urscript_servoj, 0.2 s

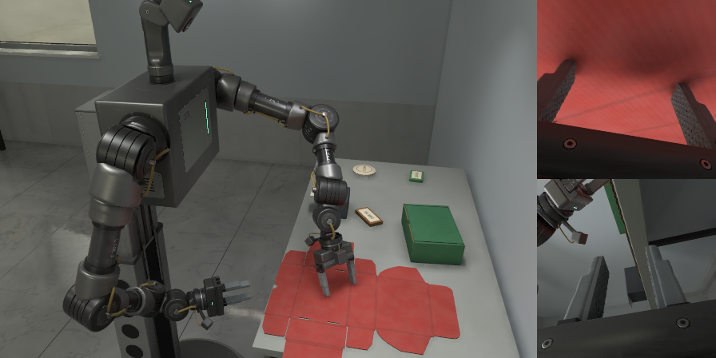R joints -17 20 -70 85 49 27 -75, 260 -52 1, 88 47 0, 0 0 -100, 36. L joints 75 6 -121 81 -37 -20 115, 532 5 18, 25 -26 -93, 72 69 0, 90. Torso joints 842. Base. Camera 566 -1096 935, -19 87 -46, 98 21 -2
servoj([-0.2966, 0.3444, -1.2242, 1.4837, 0.8511, 0.4703, -1.3173]) # right
rq_move(171) # right
servoj([1.3147, 0.1047, -2.1059, 1.4171, -0.6385, -0.3430, 2.0042]) # left
rq_move(47) # left
set_torso([0.842])
set_base([0.000, 0.000, 0.0000])

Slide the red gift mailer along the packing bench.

servoj([-0.2964, 0.3458, -1.2258, 1.4897, 0.8509, 0.4657, -1.3219]) # right
servoj([1.3140, 0.1266, -2.1351, 1.5207, -0.6438, -0.4084, 2.0506]) # left
rq_move(46) # left
set_torso([0.841])
set_base([0.000, 0.000, 0.0002])
